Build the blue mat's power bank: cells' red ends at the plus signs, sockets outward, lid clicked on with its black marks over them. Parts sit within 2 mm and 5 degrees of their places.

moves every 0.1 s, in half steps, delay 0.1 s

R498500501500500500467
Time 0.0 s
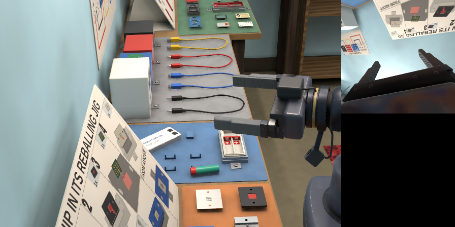C531 R518603434406507534467513406110e603549474

R495508514498508494500
R488520534495520486500
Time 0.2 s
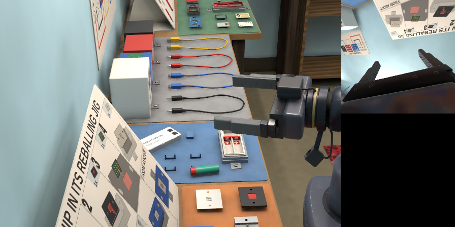C531 R518604434406507535466513407105e603549474

R480534557492532479500
R477548574489542471500
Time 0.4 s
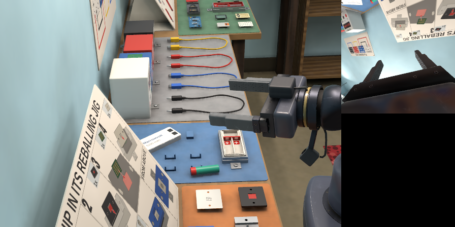C531 R516607439411514543459513410087e603549473

R481560586482550466500
R486566589476554463500
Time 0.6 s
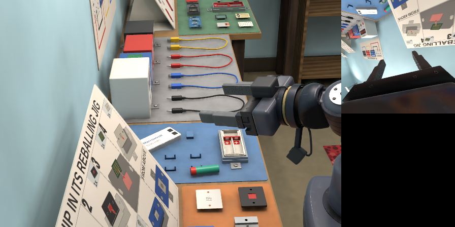C531 R514612447422526557445515418077e603548468

R492570585470552465500
R498574578466552468500
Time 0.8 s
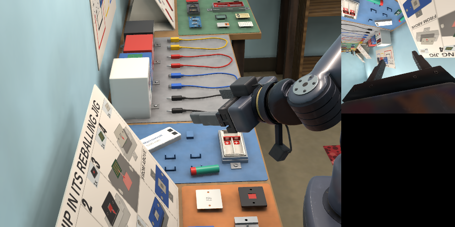C531 R512620457439542567432516429077e602547462

R500578572460552472500
R500582562455550476500
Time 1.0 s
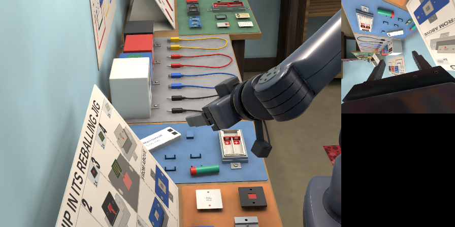C531 R512628465459557571421516441077e598547458

R499584550453546483500
R494586539449544488500
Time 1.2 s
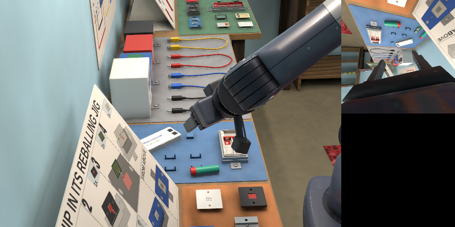C531 R512637471477572565412513454077e593546454

R491586521449540495500
R489586505451534501500
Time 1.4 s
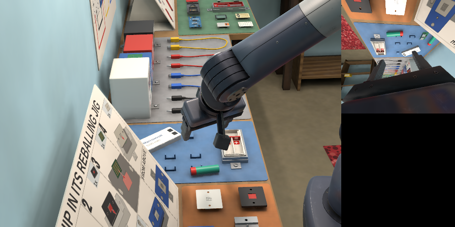C531 R512647475490584553406509468077e586547453

R491574491462524503500
R494558482472514503500
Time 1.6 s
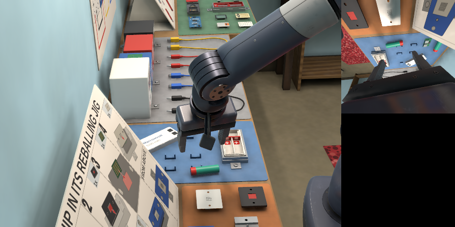C531 R510656474495592539403504478077e579547454

R499534481484506502500
R501512492494502502500
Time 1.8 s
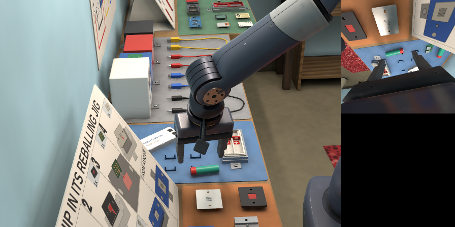C531 R510662472495595531402501482077e574548454

hold
hold
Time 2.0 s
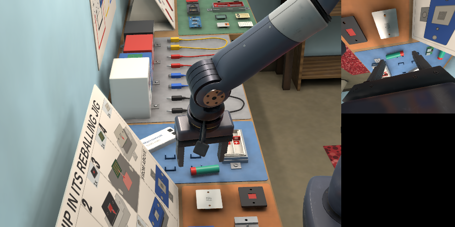C531 R510663472495595530402500483077e574549454

R502502503
R509514513
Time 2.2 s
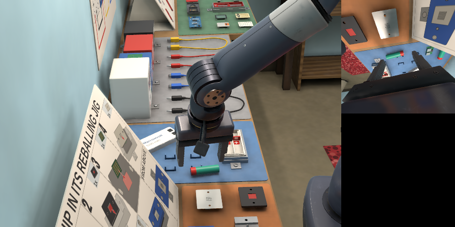C531 R510662472495595530402500482077e574548454

R515528524500504500500
R513538528
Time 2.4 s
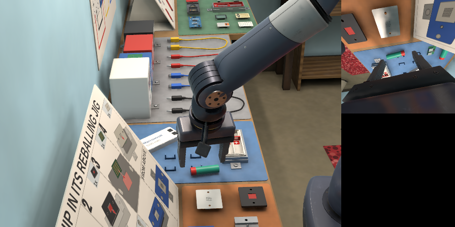C531 R511665473495595530402500483077e573549454

R508542524
R505534516
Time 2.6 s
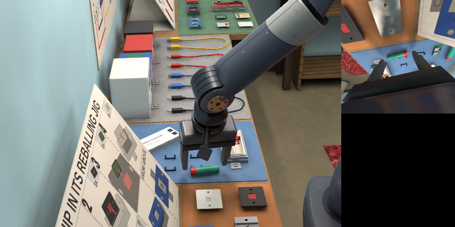C531 R512669476496595530401500484077e571549455

R501522509
hold
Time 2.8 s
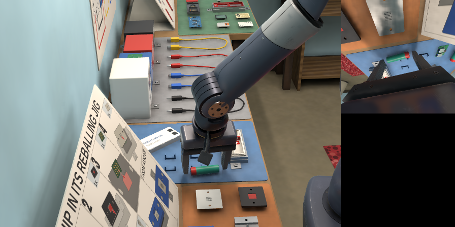C531 R513673478496595530401500484077e567550456

R500502500
hold
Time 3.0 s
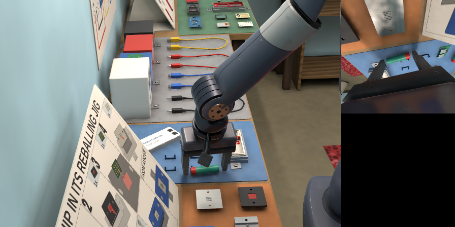C531 R512673478495595530401500484077e566550456

hold
R501500502498500501483
hold
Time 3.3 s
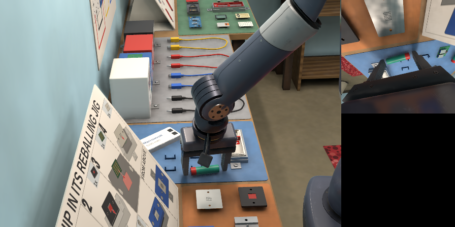C531 R512673478495595530401500484077e566551456

hold
hold
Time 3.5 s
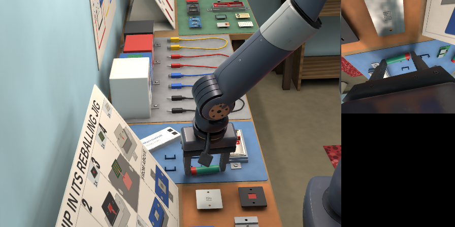C531 R512673478495596529401500484065e566550456

R500494500
R501474502500502500500
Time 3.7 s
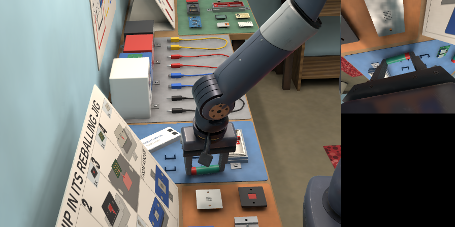C531 R512673478495596529401500484064e566550456

R505452504498508501500
R515444514491530509500
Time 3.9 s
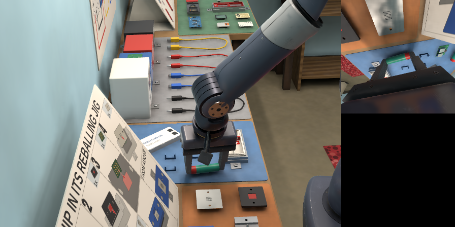C531 R512671478495596529401500485064e568550456

R522448524485550516500
R530466530481564521500
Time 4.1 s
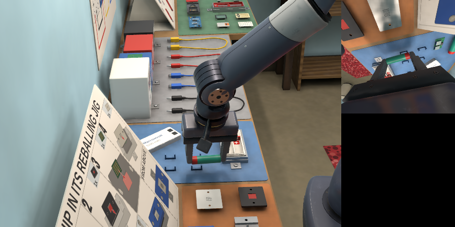C531 R514665479495596527400497494064e575548456

R531484532479570523500
R531496532481572521500
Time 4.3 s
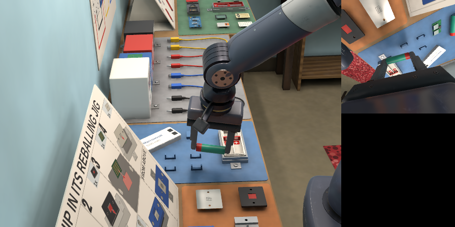C531 R517661482493597521402489518064e581547457

R534500532483572517500
R535500534484574509500
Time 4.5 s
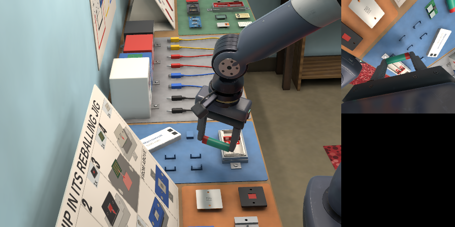C531 R520661485490598516412484545064e585547457

R535498534485576503500
R531500532484576499500
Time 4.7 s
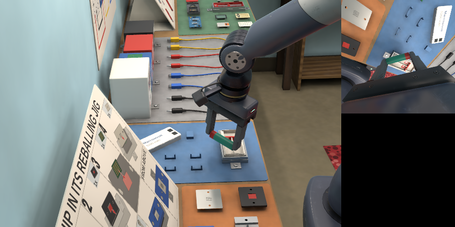C531 R524661489490599513429484569064e587547457

R531502532484574495500
R528506529484566492500
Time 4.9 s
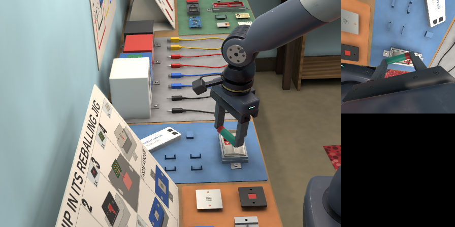C531 R527661492493599509452489587064e587547457

R525510524488556494500
R519518519492540496500
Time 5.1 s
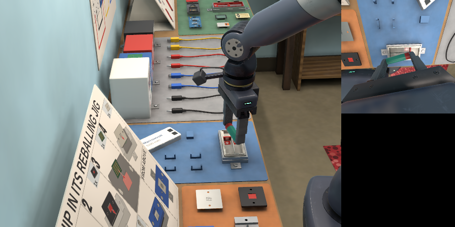C531 R530661495498600504476495597064e585547459

R511524512494524499500
R505518504497512500500
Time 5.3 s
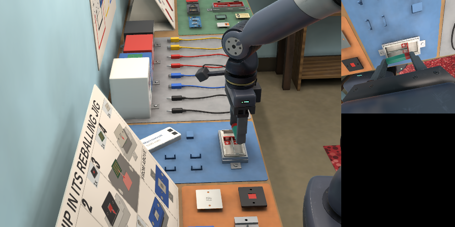C531 R533663497500600501492499600064e583547461

R503506500
hold
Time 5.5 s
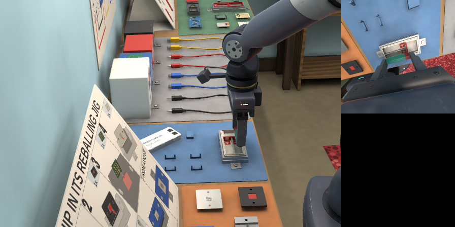C531 R533665498500600500498500600064e581548463

hold
R499502498
R498506497
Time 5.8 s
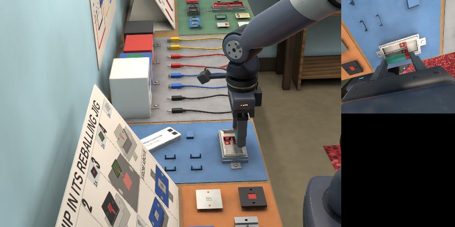C531 R533665498500600500498500600064e581548463

R499508496
R499508496
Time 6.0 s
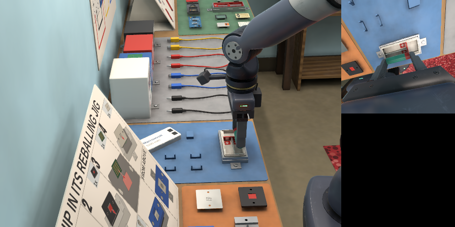C531 R533666498500600500498500600064e581548463

R499510498
R500512500
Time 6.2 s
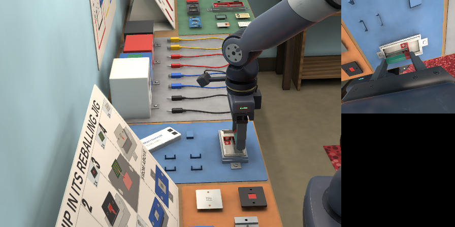C531 R533667497500600500498500600064e580548463

R500510500
R500510500
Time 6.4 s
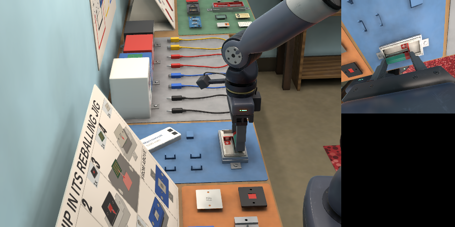C531 R533668497500600500498500600064e579548464

R500510500
R500508500
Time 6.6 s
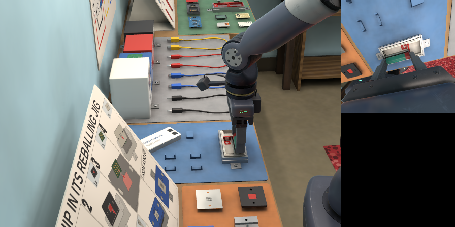C531 R533670497500600500498500600064e578548465

hold
hold
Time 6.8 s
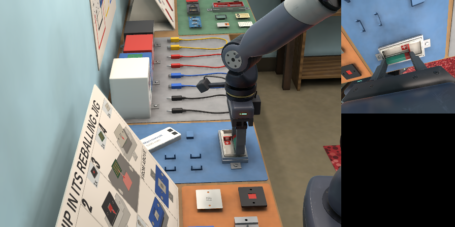C531 R533670497500600500498500600064e578548465

R500500500500500500500
hold
hold
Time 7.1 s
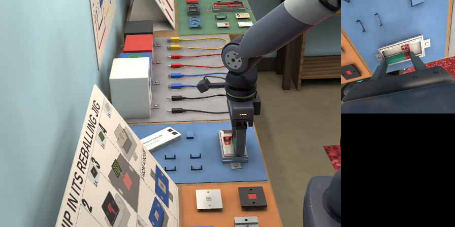C531 R533670497500600500498500600064e578548465

hold
R500500500500500500513
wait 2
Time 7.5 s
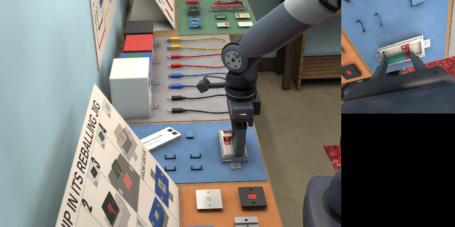C531 R533670497500600501498499600067e578548465

hold
R500492500498500501500
